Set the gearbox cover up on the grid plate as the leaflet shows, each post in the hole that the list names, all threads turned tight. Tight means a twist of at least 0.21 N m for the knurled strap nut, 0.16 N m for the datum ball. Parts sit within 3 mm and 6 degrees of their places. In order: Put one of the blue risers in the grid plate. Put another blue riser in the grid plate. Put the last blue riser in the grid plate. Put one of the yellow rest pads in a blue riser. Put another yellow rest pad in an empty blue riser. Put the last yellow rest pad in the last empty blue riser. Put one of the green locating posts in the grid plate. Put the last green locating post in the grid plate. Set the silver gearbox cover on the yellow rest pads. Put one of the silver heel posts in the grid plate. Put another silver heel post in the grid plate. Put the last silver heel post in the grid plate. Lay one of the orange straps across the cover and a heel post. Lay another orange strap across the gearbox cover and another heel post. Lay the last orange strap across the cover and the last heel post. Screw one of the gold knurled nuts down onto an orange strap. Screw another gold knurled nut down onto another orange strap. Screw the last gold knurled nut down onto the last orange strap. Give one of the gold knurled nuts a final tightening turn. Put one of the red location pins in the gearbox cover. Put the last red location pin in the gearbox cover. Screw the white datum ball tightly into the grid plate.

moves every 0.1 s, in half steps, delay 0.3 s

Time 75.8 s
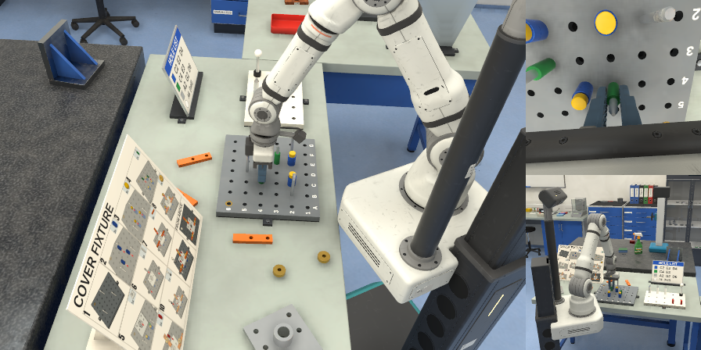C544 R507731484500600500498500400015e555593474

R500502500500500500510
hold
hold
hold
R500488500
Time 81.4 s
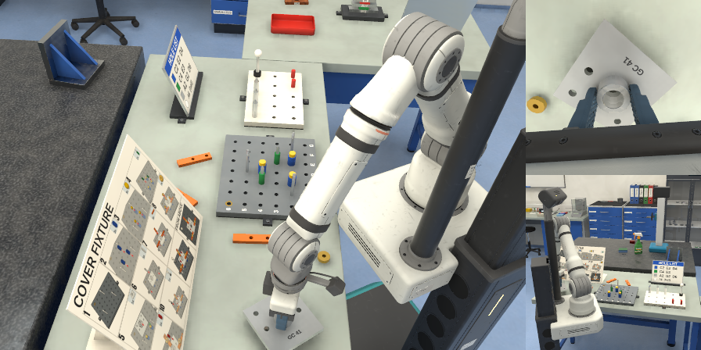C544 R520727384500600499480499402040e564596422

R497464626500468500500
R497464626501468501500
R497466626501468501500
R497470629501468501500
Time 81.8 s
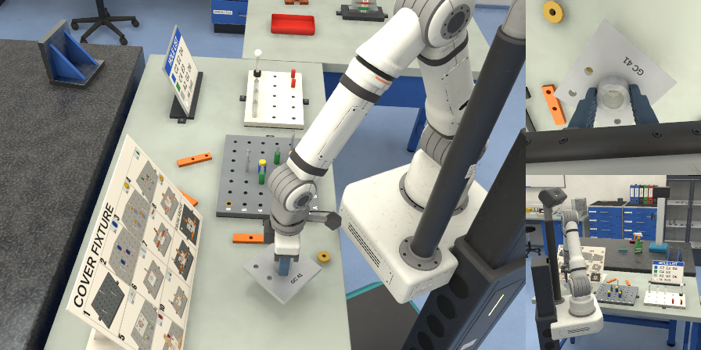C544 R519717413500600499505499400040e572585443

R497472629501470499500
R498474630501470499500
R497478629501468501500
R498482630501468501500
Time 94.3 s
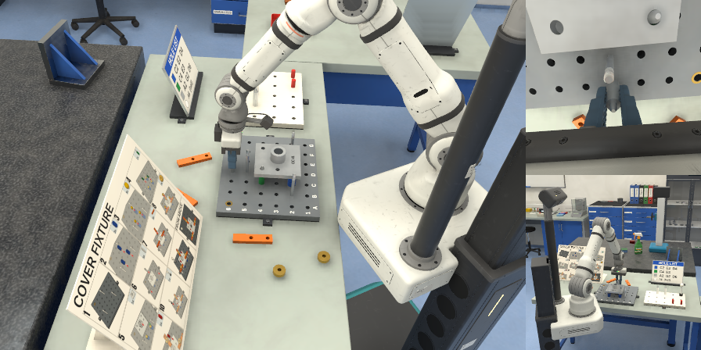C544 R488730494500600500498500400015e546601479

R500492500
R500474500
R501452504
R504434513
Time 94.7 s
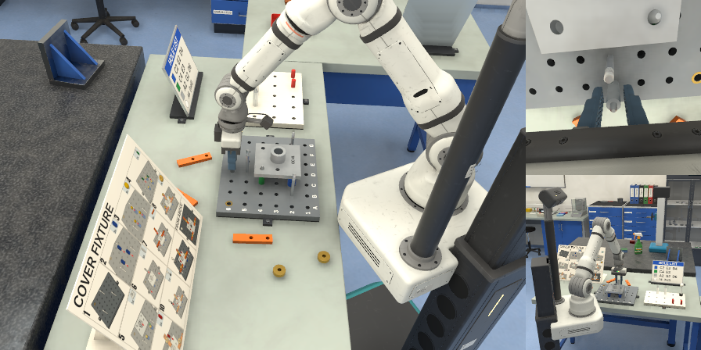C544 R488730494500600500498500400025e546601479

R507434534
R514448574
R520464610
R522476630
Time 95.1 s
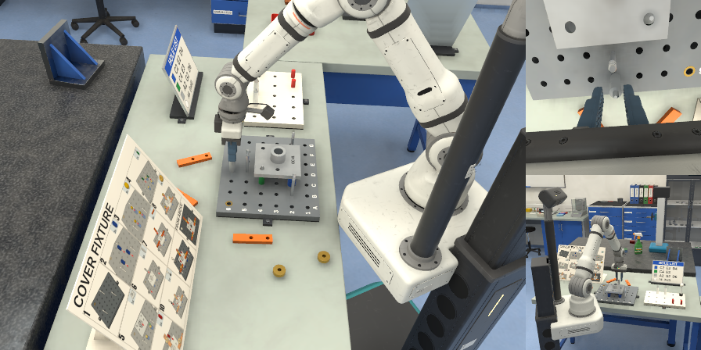C544 R488719496500600500498500400025e553595479

R523484634500500500503
R525492635
R526498637
R526504637
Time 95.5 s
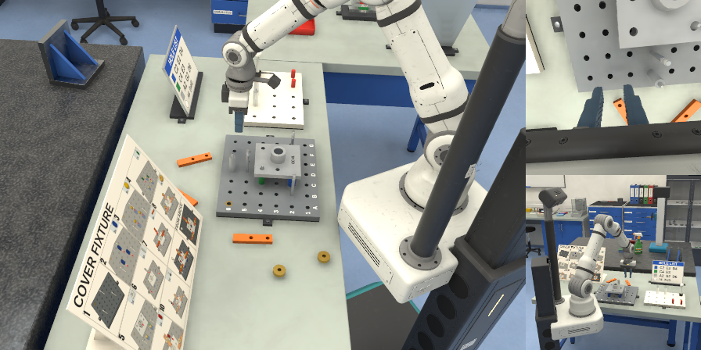C544 R492712519500600499498499400025e558595490

R525510633
R521516622
R519522603
R513528570
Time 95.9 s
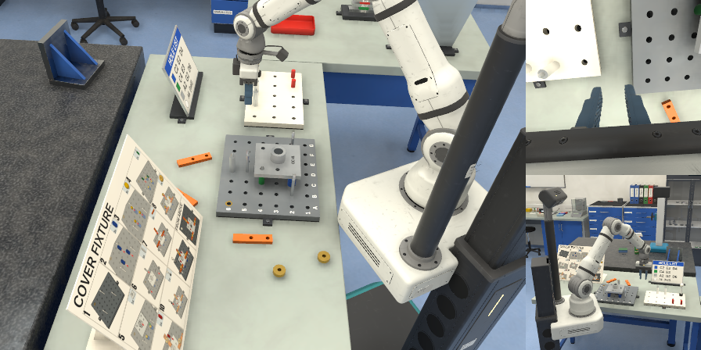C544 R498711548500600499498499400028e559601504

R507528537
R502522514
R500512503
R499504499
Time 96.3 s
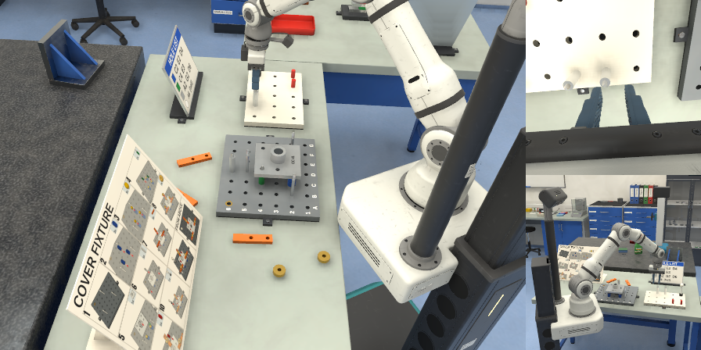C544 R502717568500600499498499400028e558608514

hold
hold
R500500500
R500506500
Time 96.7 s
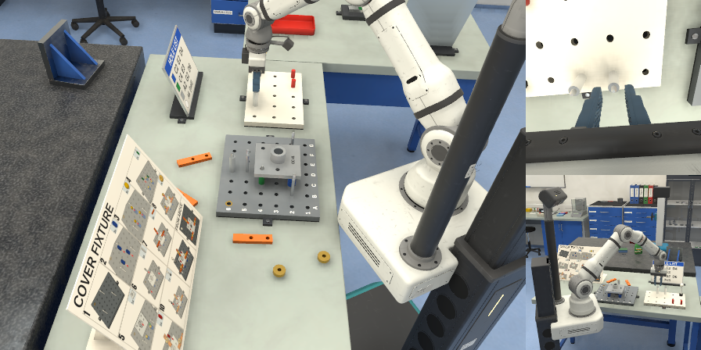C544 R502719569500600499498499400028e558609515

R500524500
R500540500
R501546499
R501538499
R501524499
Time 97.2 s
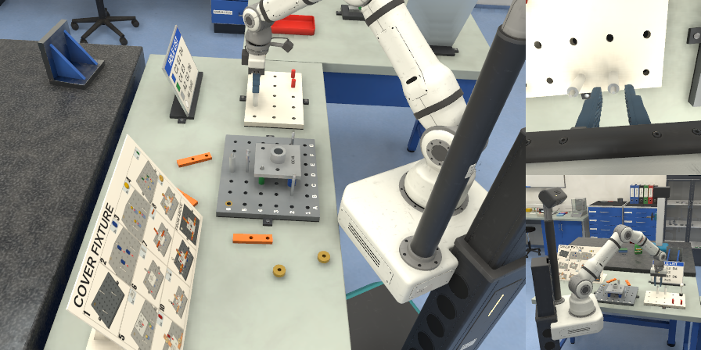C544 R501721569500600500498500400028e557610515

R500512500
R500504500
hold
R500500500500500500480
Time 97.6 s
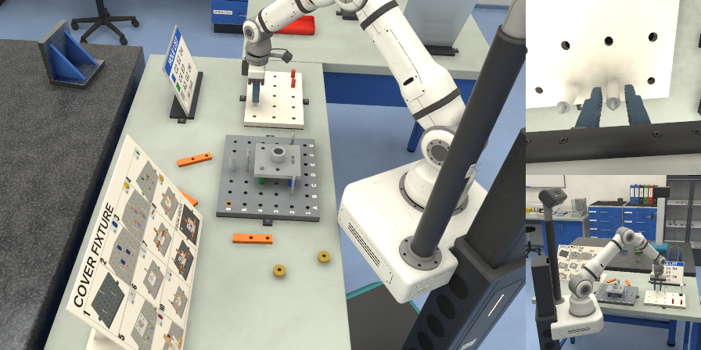C544 R502729568500600500498500400028e555614517

hold
hold
hold
hold
hold
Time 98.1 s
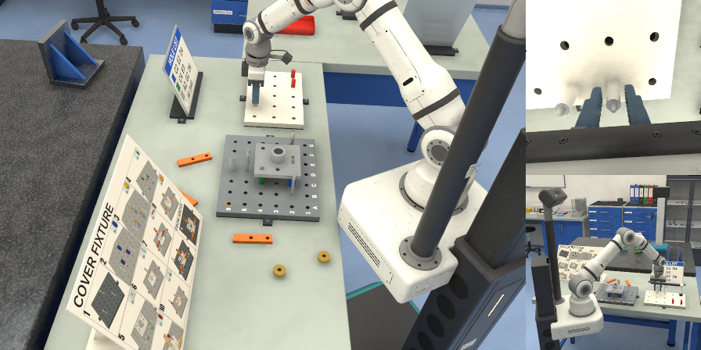C544 R502730569500600500498500400021e555614518

hold
hold
R500484500
R500470500
R500458500
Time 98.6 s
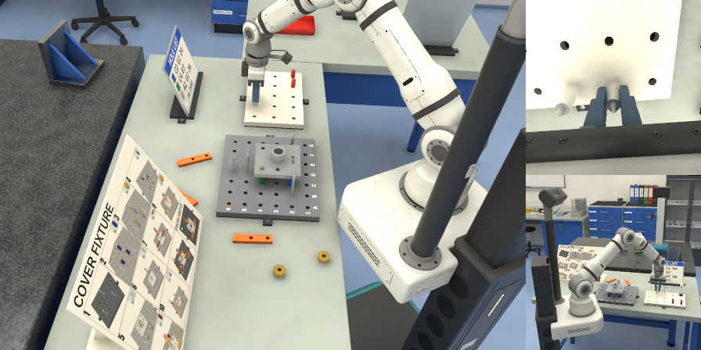C544 R502730569500600500498500400015e555614518

R503454494
R517452474
R532452446
R550464416
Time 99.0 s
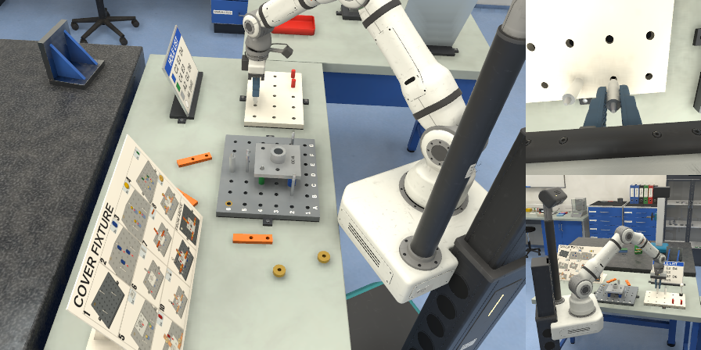C544 R502723568500600500498500400015e556612516

R563480392
R571496382
R572508381
R566520389
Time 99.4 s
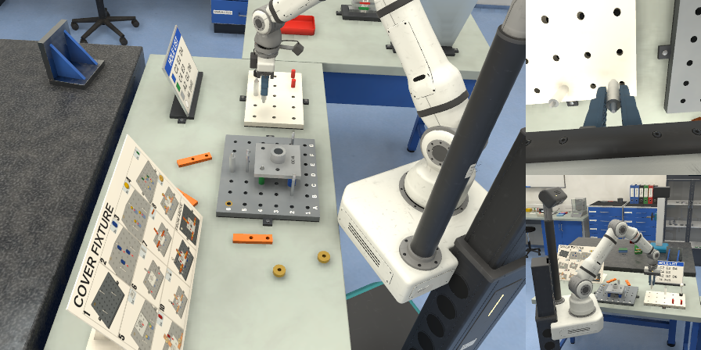C544 R511715552499600500498500400015e565597504

R557530403
R541536432
R521536461
R509528483
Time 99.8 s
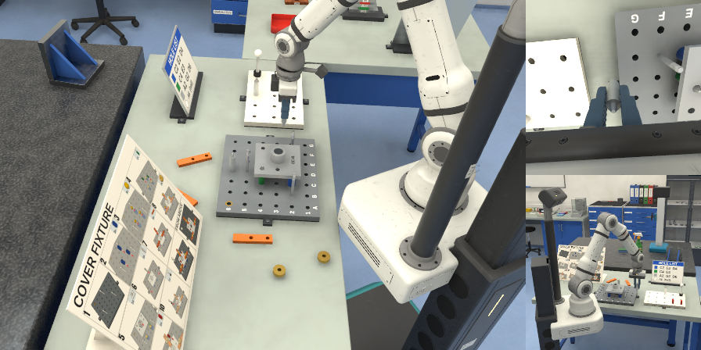C544 R524718531499600500498500400015e571589494

R502516496
R500506500
hold
hold
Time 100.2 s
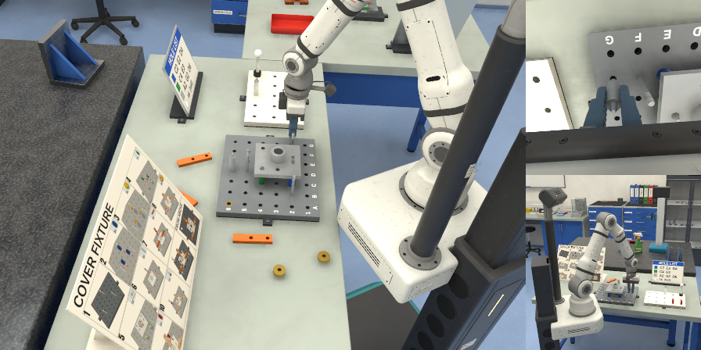C544 R528725523500600500498500400015e570589493

hold
R501500499
R503504500
R501506501
hold
R500502500
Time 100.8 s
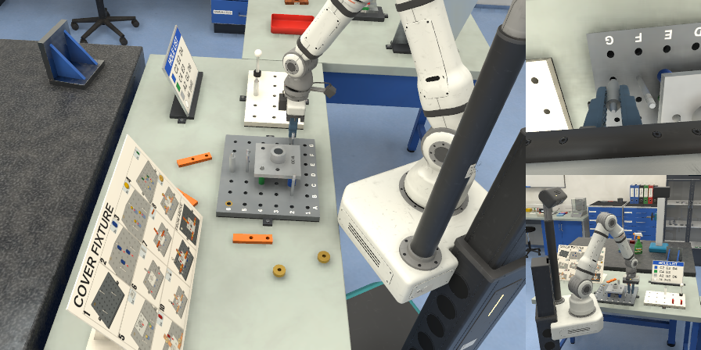C544 R528725523500600500498500400015e570589493

R501502499
R501506499
R500508500
R500508500
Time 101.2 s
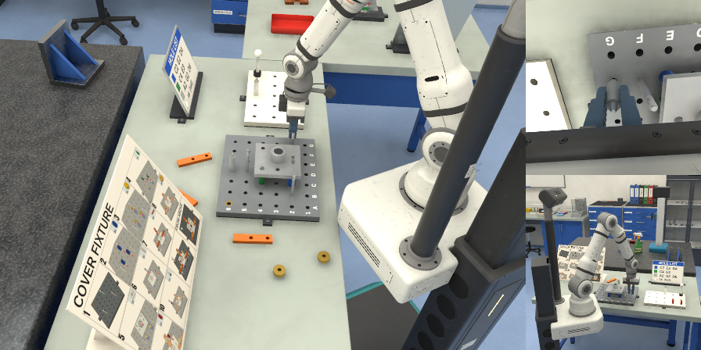C544 R528726523500600500498500400015e569590493

R500508500
R500508500
R500510500
R500508500
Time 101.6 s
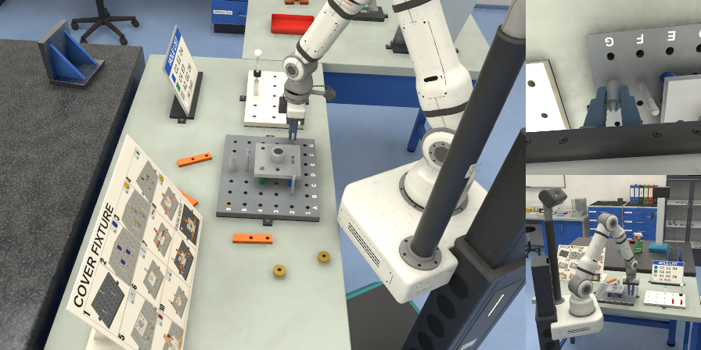C544 R528728523500600500498500400015e568591494

hold
R501502499
hold
hold
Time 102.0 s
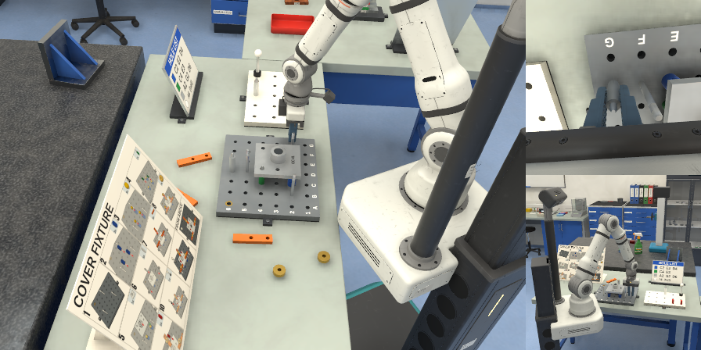C544 R528730523500600500498500400015e567592495

R500500500
hold
hold
hold
R500500500500500500510
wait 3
R500492500
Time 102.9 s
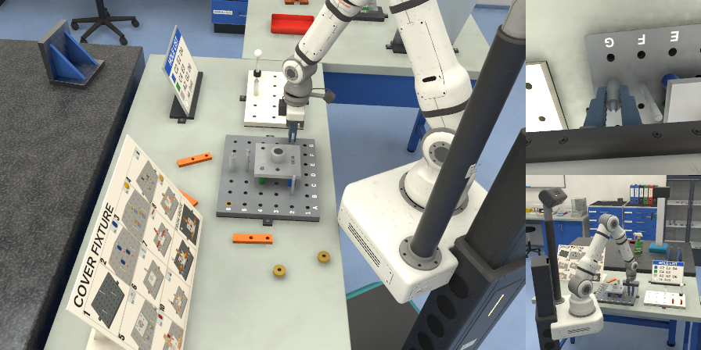C544 R528730523500600500498500400016e567592495

R500478500
R500458500
R498438504
R491432522
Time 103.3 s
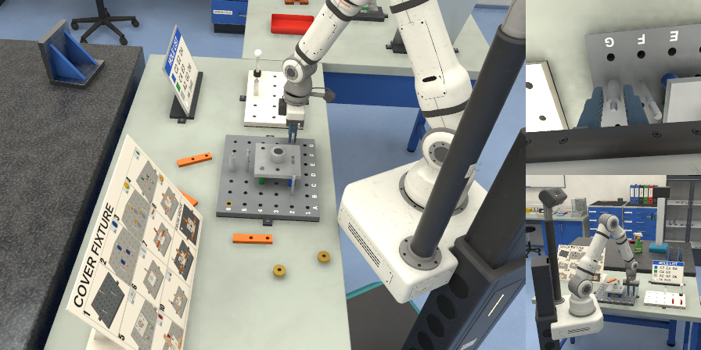C544 R528728523500600500498500400025e568591494

R477444554
R461460585
R452476604
R449484613501500499503
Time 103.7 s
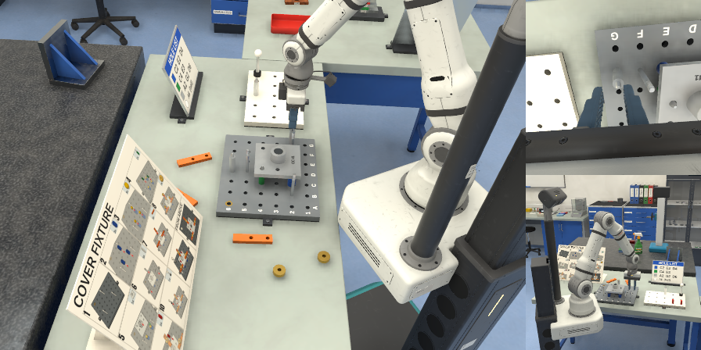C544 R526715529500600500498500400025e574587491

R449490616
R446496615
R448504617
R449512610
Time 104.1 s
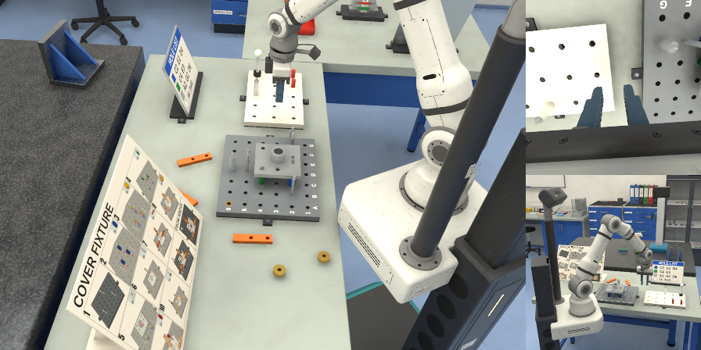C544 R517711549500600500498500400028e570592499

R455518599
R463524578
R478528550
R489528524
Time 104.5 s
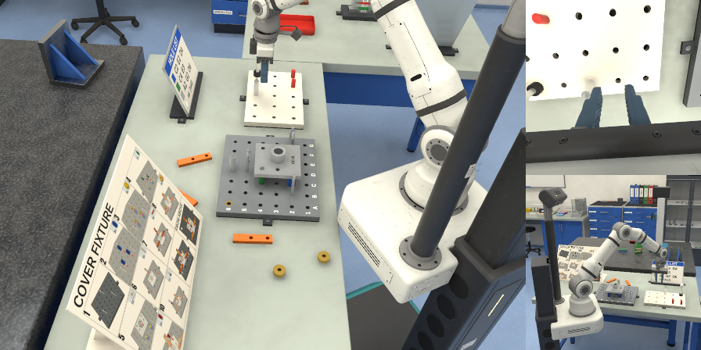C544 R506712573501600499498500400028e562605513

R495520507
R499512501
hold
hold
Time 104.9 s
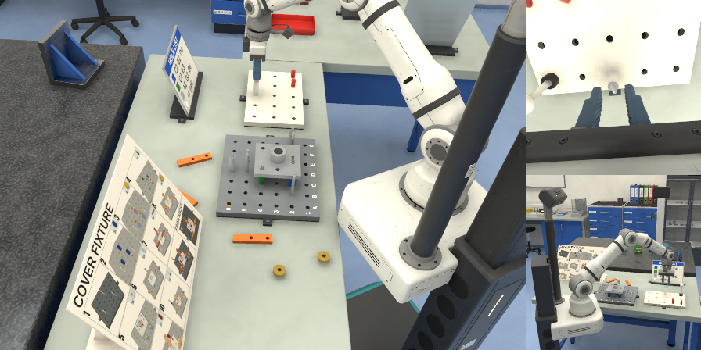C544 R502718582501600500498500400028e557616522

hold
hold
R500518497
R500536497
R500546500
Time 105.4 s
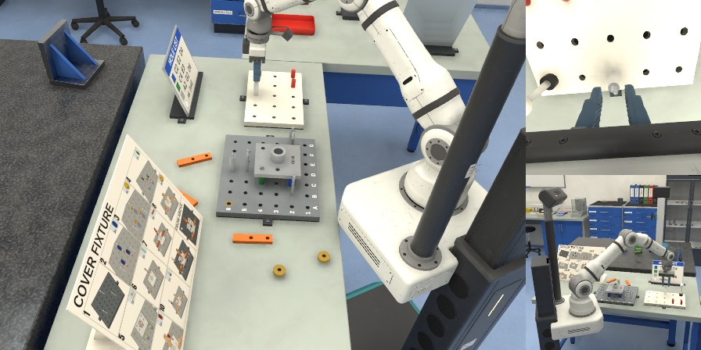C544 R502719583500600500498500400028e557617522

R500542500
R501530499
R501516499
R500506500
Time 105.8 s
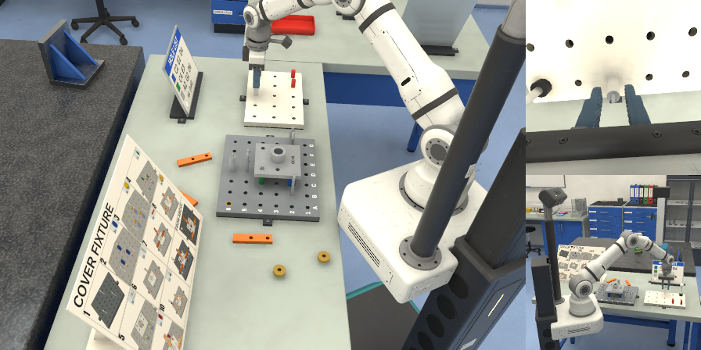C544 R502727583500600500498500400028e555620524

hold
hold
R500498500500500500479
hold
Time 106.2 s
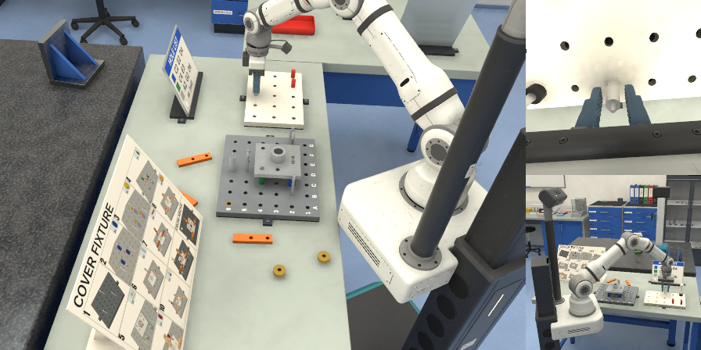C544 R502730582500600500498500400028e555621524

hold
hold
hold
hold
hold
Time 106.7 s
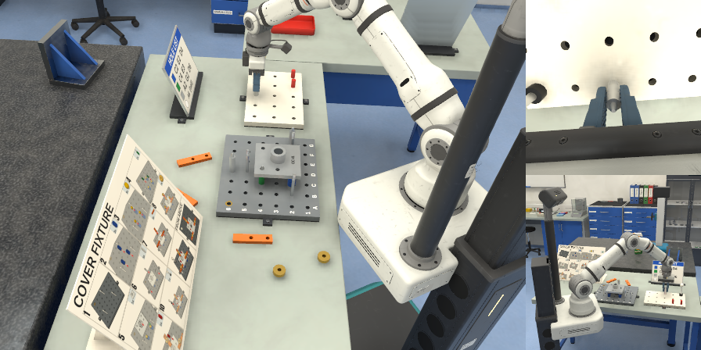C544 R502730582500600500498500400016e555621524

hold
R500486500
R500470500
R500458500
R502454493
R507450469
R514448438
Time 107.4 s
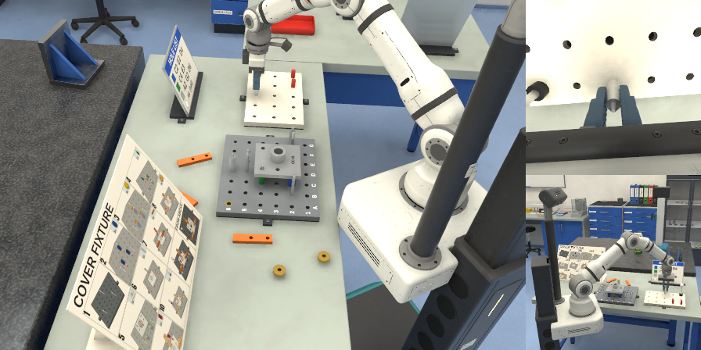C544 R502727583500600500498500400015e555620524

R521448405
R526452381
R529460369
R529464367
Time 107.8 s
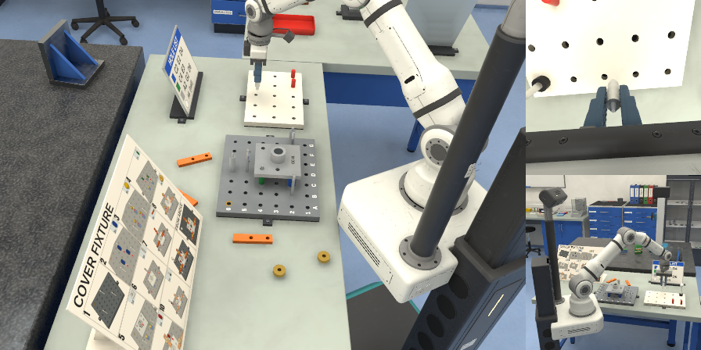C544 R504715574500600500498500400015e560607514

R529468367
R529472367
R530476365
R529478364
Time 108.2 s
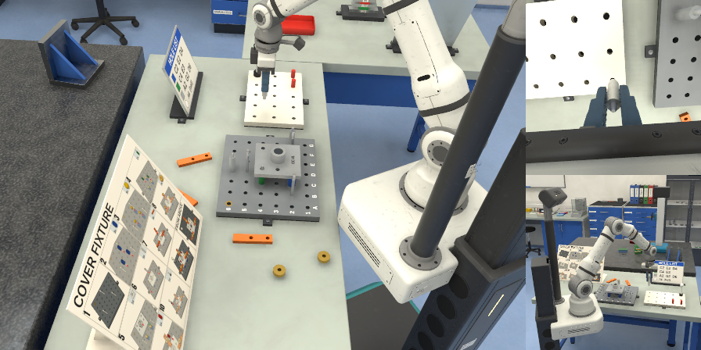C544 R509708550500600501498501400015e566595501

R529482364
R528484365
R529490364
R529494364
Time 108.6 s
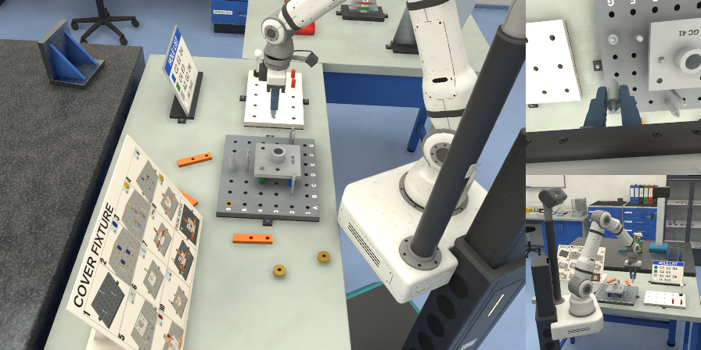C544 R516702517500600501498501400015e578582480

R529502364
R529512367
R524530379
R519550400
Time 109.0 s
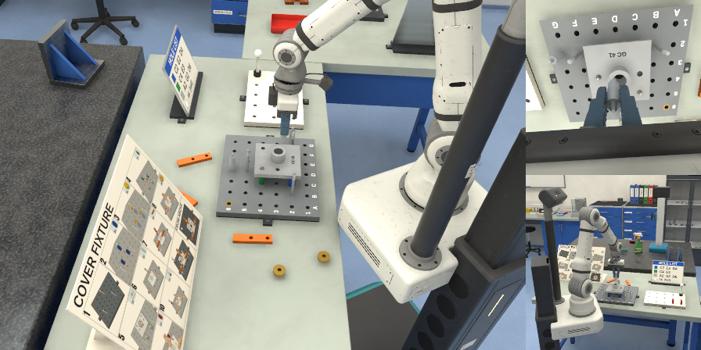C544 R522701488500600501498501400015e587578468

R511574438
R504588472
R500578492
R499558499499500501500
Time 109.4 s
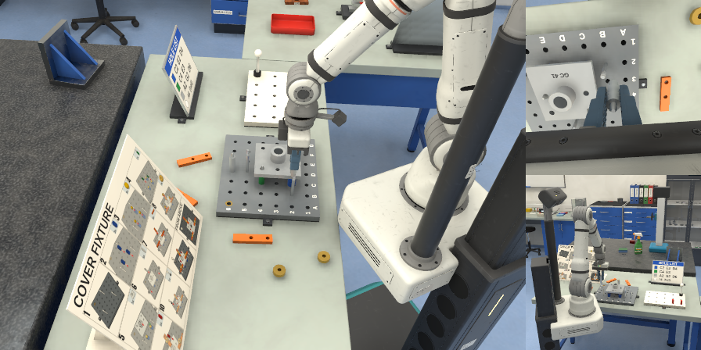C544 R527709465500600501498501400015e583579462

R501534499
R501518501
R500508500
R500502500
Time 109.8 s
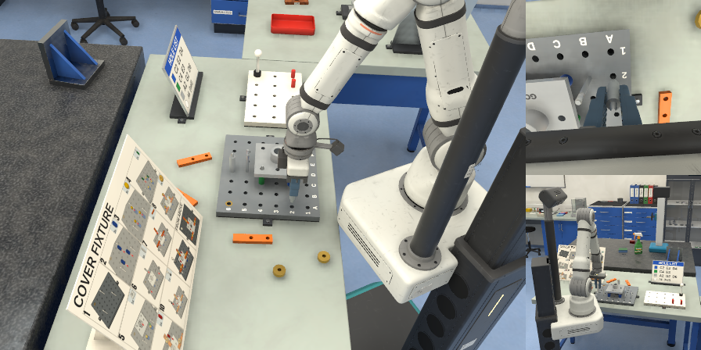C544 R527724463500600500498500400015e571584462

hold
hold
hold
hold
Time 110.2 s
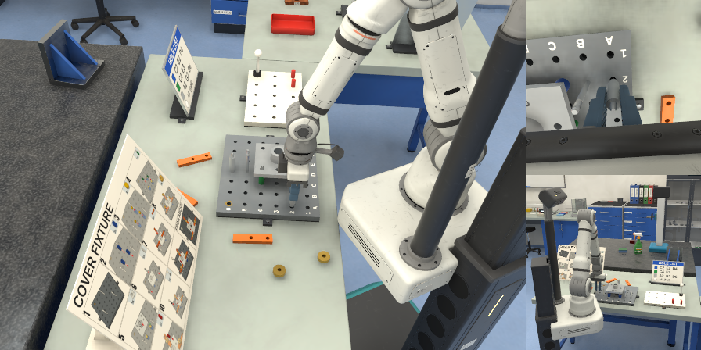C544 R527725463500600500498500400015e570584462

R500502500
R500504500
R500504500
R500504500
R501504501
R500504500
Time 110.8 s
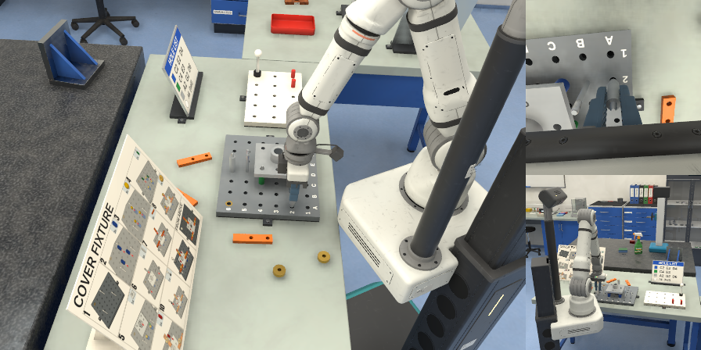C544 R527726463500600500498500400015e569584463

R500506500
R500508500
R500508500
R500508500
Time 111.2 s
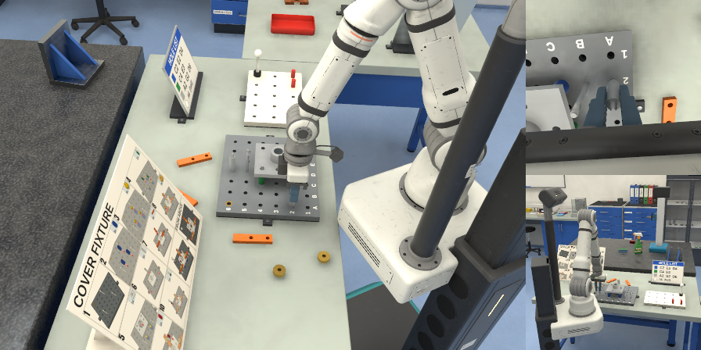C544 R527727463500600500498500400015e568585463

R500510500
R500510500
hold
R500500500
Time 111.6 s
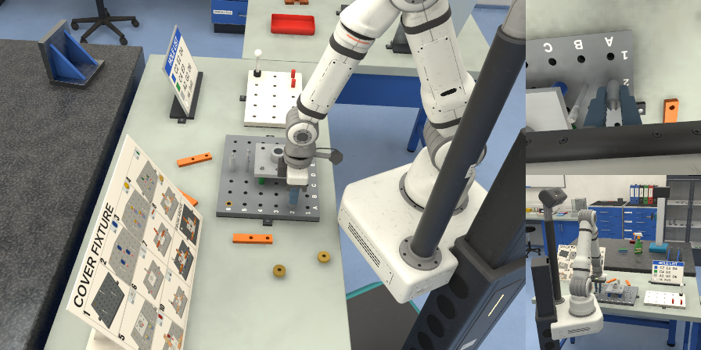C544 R527729463500600500498500400015e566586463

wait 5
R500500500500500500510
hold
hold
hold
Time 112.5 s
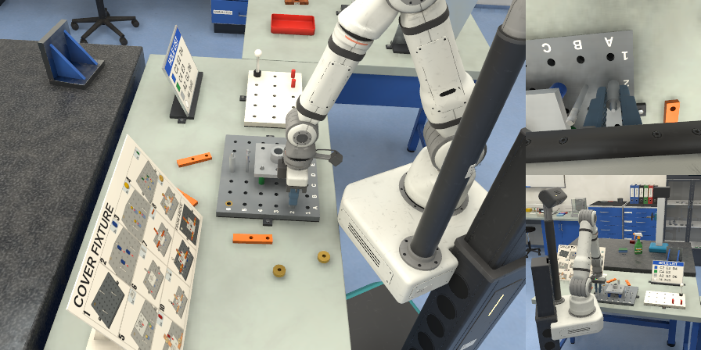C544 R527730463500600500498500400015e565586463

R500494500
R500478500
R500458500
R497440497
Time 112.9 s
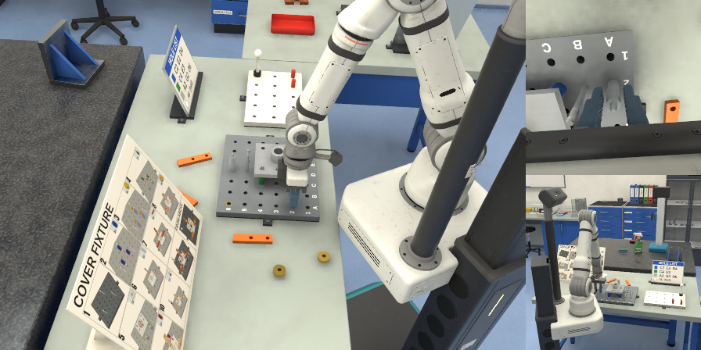C544 R527730463500600500498500400025e565586463

R488436487
R465460465
R441492443500498500500
R426526427500496500500
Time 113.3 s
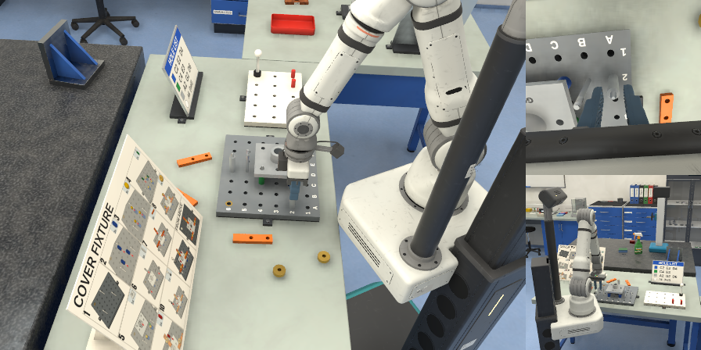C544 R526720463500600500498500400025e576581462

R421546421500496500515
R428558428
R441562443500498500500
R465556465499498501500
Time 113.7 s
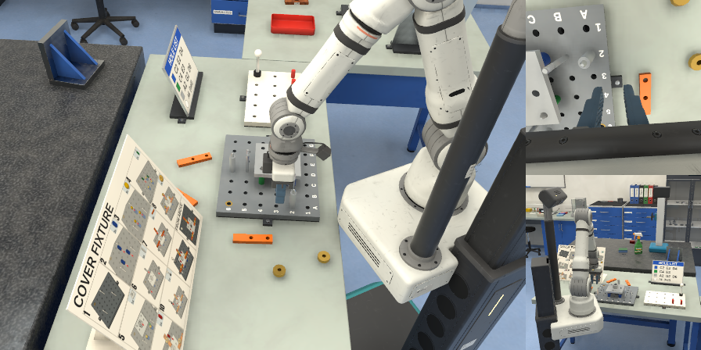C544 R514720450500600500499500400025e565587455

R484544482
R495528494
R500514500
R500506500
